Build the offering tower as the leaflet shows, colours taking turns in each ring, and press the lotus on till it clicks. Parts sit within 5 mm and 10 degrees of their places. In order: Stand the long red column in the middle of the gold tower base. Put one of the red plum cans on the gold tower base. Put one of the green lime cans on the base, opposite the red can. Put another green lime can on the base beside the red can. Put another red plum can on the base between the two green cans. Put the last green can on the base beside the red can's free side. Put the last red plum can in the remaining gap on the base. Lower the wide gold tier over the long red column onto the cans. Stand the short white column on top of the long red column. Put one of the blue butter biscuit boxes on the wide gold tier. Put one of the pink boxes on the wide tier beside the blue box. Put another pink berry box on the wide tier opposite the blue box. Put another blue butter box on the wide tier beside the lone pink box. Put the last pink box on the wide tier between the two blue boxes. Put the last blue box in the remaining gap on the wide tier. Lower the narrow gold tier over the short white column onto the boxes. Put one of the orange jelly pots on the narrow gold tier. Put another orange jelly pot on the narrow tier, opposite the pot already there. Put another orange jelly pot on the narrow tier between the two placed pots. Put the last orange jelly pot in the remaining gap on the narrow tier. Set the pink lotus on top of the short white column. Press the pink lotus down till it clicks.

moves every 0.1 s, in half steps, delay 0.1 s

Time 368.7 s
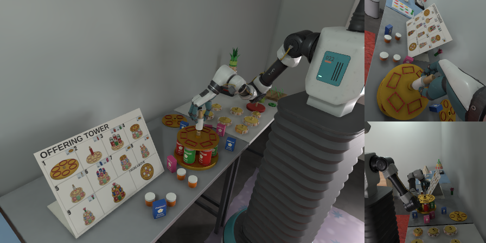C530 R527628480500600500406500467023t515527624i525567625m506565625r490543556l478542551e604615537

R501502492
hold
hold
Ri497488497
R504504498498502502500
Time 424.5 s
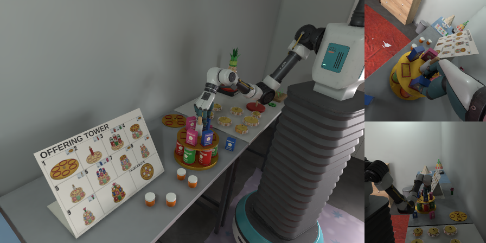C530 R535637493504600500444502417017t515529625i524560626m506562625r490543556l478542551e616617539

Rt502508498i499495498m500497499
Rt500501500i500499500m500499500
Rt500498500i500502500m500502500
Rt500497500i500504500m500504500
Rt500494500i500510500m500508500r500499501l500499501
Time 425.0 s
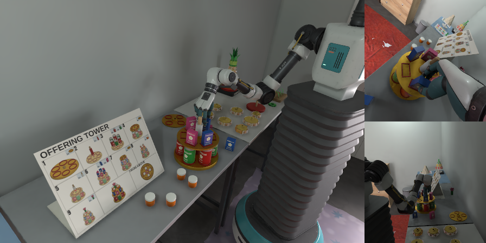C530 R535637493504600500444502417020t515527625i524561626m506563625r490543556l478542551e616617539

Ri500509500m500506500r500497503
Rt500499500i499505500r500498506l501498505
Rl501499503
R504494498i500499500r500500503l501499505
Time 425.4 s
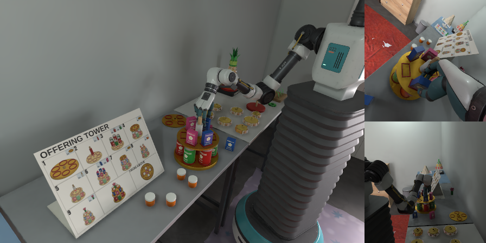C530 R535637493504600500444502417033t515522625i524571626m506570625r490540559l478541553e616617539

R504480500r500500502l500499504
R505462507500498500500r500500502l500499504
R510448523500490500500r500500502l500500502
R516448542500482502500r500500502
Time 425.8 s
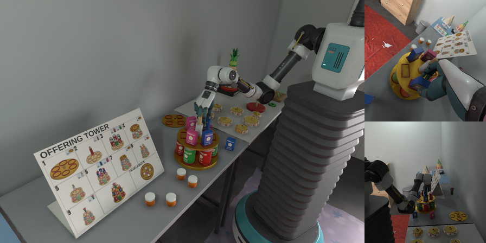C530 R536633494504600500445502417031t515524625i524570626m506570625r490540564l478539559e614616541

R522466564500472502500r500500502
R529494579500464502500
R532520591500458502500
R534540592498458502500
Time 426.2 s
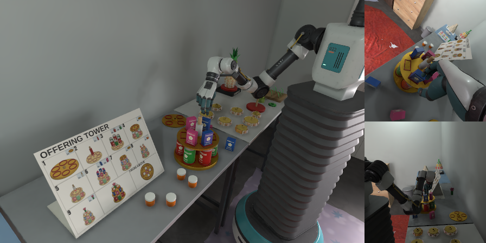C530 R539628506502600501461502408031t515524625i524570626m506570625r490540566l478539559e612612562

R530564587498462502500
R527582573498468502500
R521600554500476502500
R515600534500484502500
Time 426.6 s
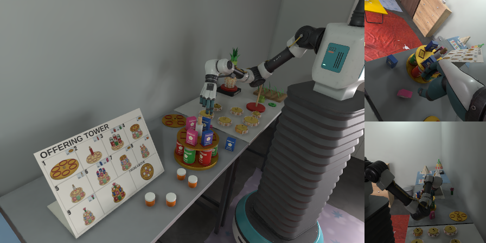C530 R544640522501600500484500401031t515524625i524570626m506570625r490540566l478539559e616607581

R509582515500492500500
R506552505500496500500
R504524500
hold
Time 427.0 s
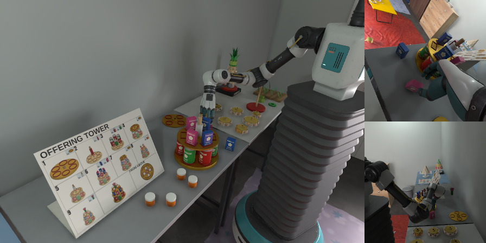C530 R545654525500600500490500401031t515524625i524570626m506570625r490540566l478539559e619609579

hold
hold
R502526498t500498500i500502500m500502500
R502550496t500497500i500503500m500503500
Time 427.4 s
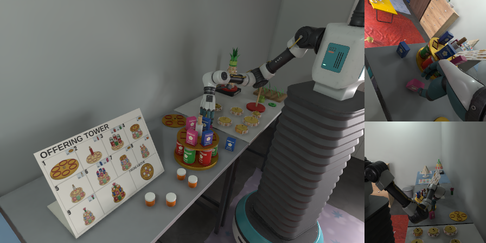C530 R545655525500600500490500401032t515523625i524570626m506570625r490540566l478539559e619610579

R502564496
R502554498
R502534500
hold
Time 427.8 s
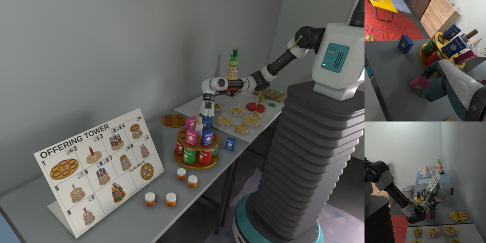C530 R545665525501600500490500401037t515521625i524573626m506573625r490540566l478539559e621613574

hold
R504500498
hold
Rt500507500i500492500m500495500
hold
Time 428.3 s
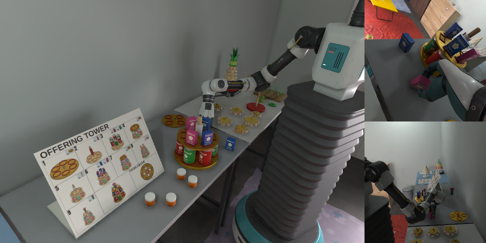C530 R545665525500600500490500401034t515522625i524571626m506572625r490540566l478539559e621613574

Rt500507499i500492499m500495500
Rt500506499i500492499m500495500
Rm500495500
Rt500498500i499500500m500495500
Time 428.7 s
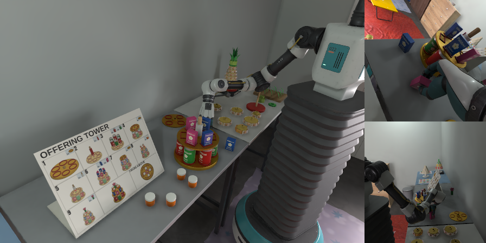C530 R545665525500600500490500401019t515529624i525562626m506565626r490540566l478539559e621613574

Rt500499500i499498500m500499500
Rt500505499i499496499m500499499
Rt501511497i499494498m500498498r500500497l501500498
Rt501513497i499494498m500495498
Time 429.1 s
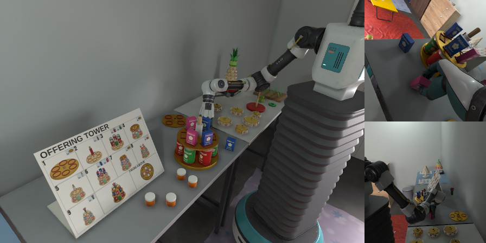C530 R545665525500600500490500401018t515528624i524561625m506563625r490540565l479539559e621613574

R502494498500504500500r500500497l501500497
R500482496502508500500r500500497
R501460494502518500500r500500497l500500498
R499434490500526500500r500500497l500500498
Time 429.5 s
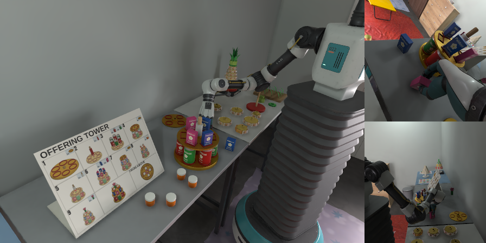C530 R545662525500600501485501401017t515530624i524561625m507563625r490540561l479539556e621613575

R499414488500534500500
R497402486500538500500r500501497l500501498
R497400486500540500500
R497400486500540500500
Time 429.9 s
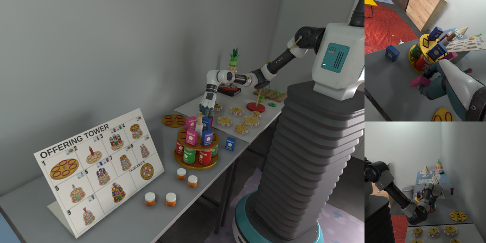C530 R544647523500600501465501406017t515530624i524561625m507563625r490540558l479540553e622611579

R499402486500540498500r500501499l500501498
R497402486500540500500
R497400486500540500500
R498400484500540500500r499501499l500501499
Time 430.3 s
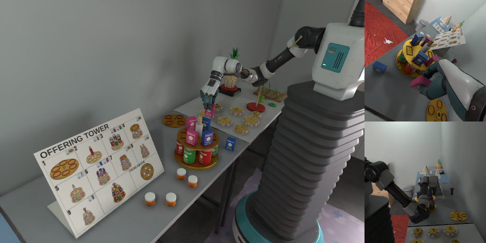C530 R543626520501600501439501420017t515530624i524561626m507563625r490541557l478541551e618608581

R498402484500540500500
R498406484500538500500
R499418488500532500500
R501440490500524500500
